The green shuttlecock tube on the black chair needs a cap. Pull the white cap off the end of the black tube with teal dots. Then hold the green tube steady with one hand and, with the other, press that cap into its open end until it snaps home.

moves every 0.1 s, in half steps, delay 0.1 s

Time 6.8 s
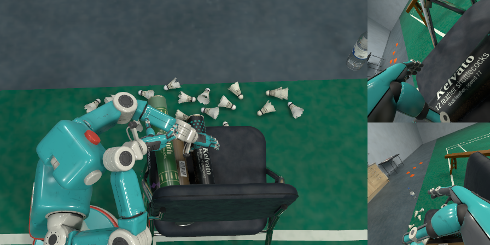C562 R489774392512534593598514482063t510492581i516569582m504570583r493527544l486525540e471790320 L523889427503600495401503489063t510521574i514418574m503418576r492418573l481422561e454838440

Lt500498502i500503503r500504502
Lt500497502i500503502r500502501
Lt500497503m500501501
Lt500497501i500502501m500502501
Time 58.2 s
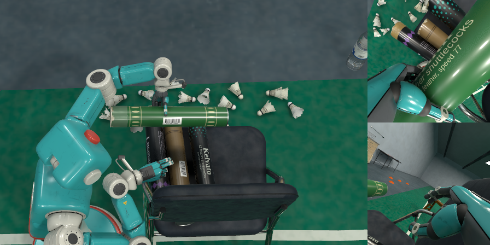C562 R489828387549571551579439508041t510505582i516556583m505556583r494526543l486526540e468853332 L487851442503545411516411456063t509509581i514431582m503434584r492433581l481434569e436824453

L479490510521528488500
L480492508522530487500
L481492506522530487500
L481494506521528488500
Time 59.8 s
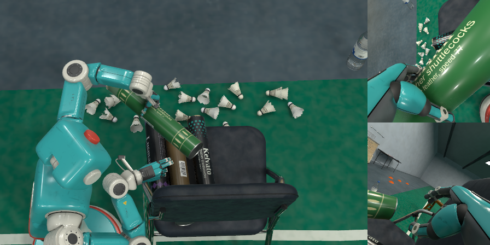C562 R489828387549571551579439508041t510505582i516556583m505556583r494526543l486526540e468853332 L477854446478592467435462435063t509509581i514431582m503434584r492433581l481435569e419817456

L504520487515528479500
L504520487515528479500
L505524485513528478500
L508528484513528478500t500480503m500509500r500507501
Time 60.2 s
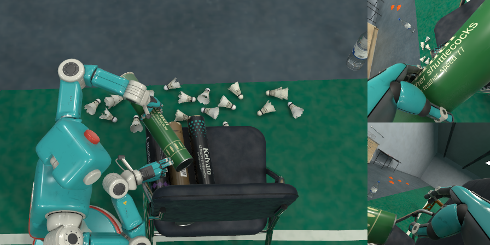C562 R489828387549571551579439508041t510505582i516556583m505556583r494526543l486526540e468853332 L479860444489598483416482449063t507509581i514431582m503434584r492433581l481432568e415816455

L513534482512528477500
L517538479510528476500
L517540479508528475500
L517542479508528475500
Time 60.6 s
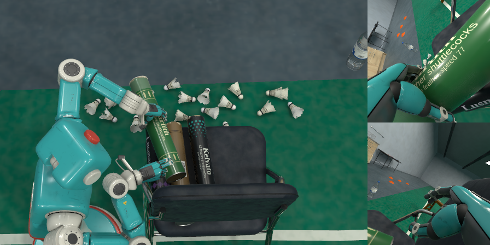C562 R489828387549571551579439508041t510505582i516556583m505556583r494526543l486526540e468853332 L482867441502600492406499465063t508509581i514431582m503434584r491433581l481432568e416817456

L514546480506526479500t501480503
L513556484504522482500
L508564488504514487500
L504568493504508493500
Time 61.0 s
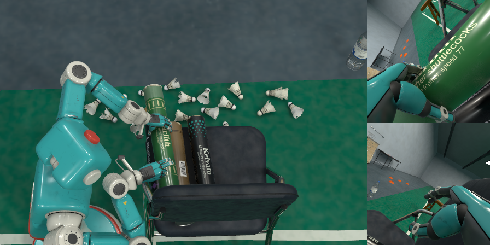C562 R489828387549571551579439508041t510505582i516556583m505556583r494526543l486526540e468853332 L486878437515599494403514482063t509508581i514431582m503434584r491433581l481432568e420822456

L500558496
L498542499
L498524499
L498514499
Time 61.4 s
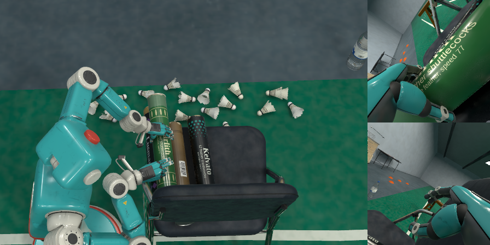C562 R489828387549571551579439508041t510505582i516556583m505556583r494526543l486526540e468853332 L486890437517598495402516485063t510508581i514431582m503434584r491433581l481432568e424827455

L498506499
hold
Lt498480503l500501500
hold
Ll500499499
Lt497480503l500497498
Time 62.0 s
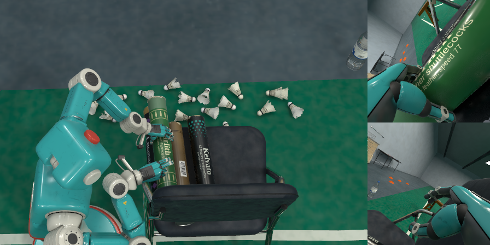C562 R489828387549571551579439508041t510505582i516556583m505556583r494526543l486526540e468853332 L486891437517598495402516485063t510509581i514431582m503434584r491433581l482432568e424828455

hold
L500500500
hold
hold
hold
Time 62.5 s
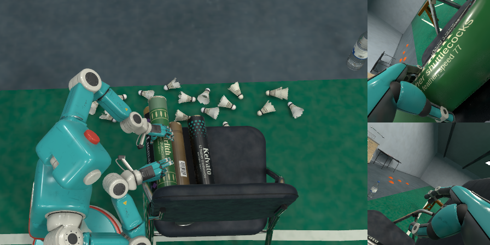C562 R489828387549571551579439508041t510505582i516556583m505556583r494526543l486526540e468853332 L487891437517598495402516485063t509509581i514431582m503434584r491433581l482430566e424828455

L500500500
L503502499503498499500
L505502498503496499500
L504502500t499485503i500504501m500507500r500505501
Lt500495501i500501500m500502500r500502500
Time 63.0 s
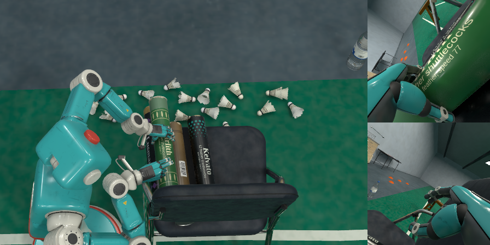C562 R489828387549571551579439508041t510505582i516556583m505556583r494526543l486526540e468853332 L488892437517598496403516483063t509509581i514431582m503434584r491433581l482430566e425829455

Lt500501500i500499500m500499500r500499500l500499499
Lt500502498i500497498m500496498r500496498l500497498
Lt500504497i500494497m500494497r500494497l500495496
Lt503509494i500486491m500488493r500490495l499493494
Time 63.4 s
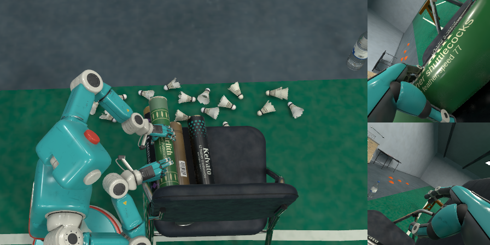C562 R489828387549571551579439508041t510505582i516556583m505556583r494526543l486526540e468853332 L488892437517598496403516483063t509512579i513429582m503430582r491430580l482427564e425829455

Lt500507496i501488492r500491495l500495497
Lt500503498i501492495m500493496r500493496l500498499
Lr500496497l500499500
Li500498498l500499499
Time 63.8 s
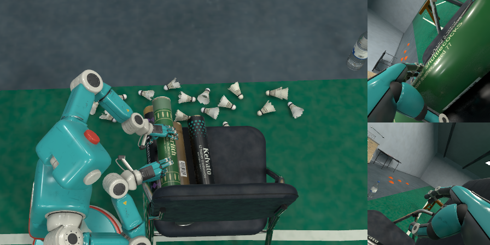C562 R489828387549571551579439508041t510505582i516556583m505556583r494526543l486526540e468853332 L488892437517598496403516483063t510519575i514420577m503420577r491420574l481422560e425829455

Li500498498
Li500498498
Li500498498
Li500498498
Li500498498
Li500498498
Li500498498
Li500498498
Li500498498
Li500498498
Li500498498
Li500498498
Li500497498
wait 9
L499496497
L496484498
L496468500
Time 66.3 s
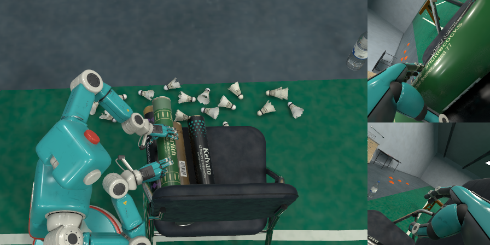C562 R489828387549571551579439508041t510505582i516556583m505556583r494526543l486526540e468853332 L488891437517598496403516483063t510519575i514419576m503420577r491419573l481422560e425828455

L494448499
L492430498
L491416500
L491412500
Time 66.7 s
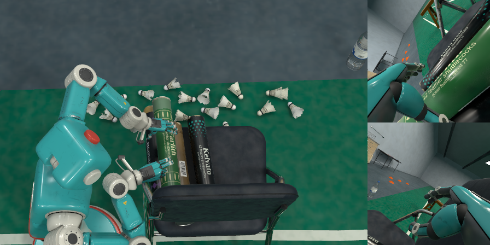C562 R489828387549571551579439508041t510505582i516556583m505556583r494526543l486526540e468853332 L487877438517598496403516483063t510519575i514419576m503420576r491419573l481422560e419821456

L491424500
L492442498
L494468499
hold
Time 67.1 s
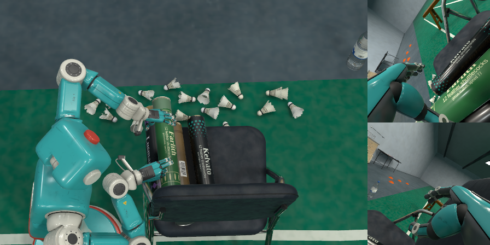C562 R489828387549571551579439508041t510505582i516556583m505556583r494526543l486526540e468853332 L485865438517598496403516483063t510519575i514419576m503420576r491419573l481422560e415816455

hold
hold
hold
hold
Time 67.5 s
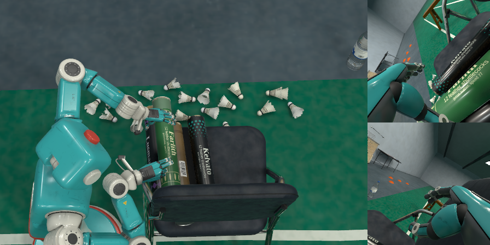C562 R489828387549571551579439508041t510505582i516556583m505556583r494526543l486526540e468853332 L485865438517598496403516483063t510519575i514419576m503420576r491419573l481422560e414816455

hold
hold
L499498497
hold
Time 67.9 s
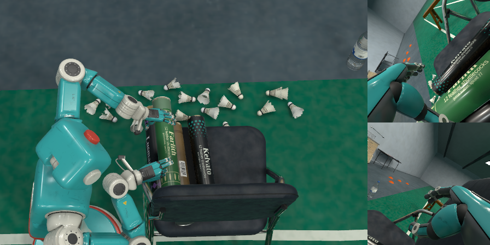C562 R489828387549571551579439508041t510505582i516556583m505556583r494526543l486526540e468853332 L485865438517598496403516483063t510519575i514419576m503420576r491419573l481422560e415816455

done
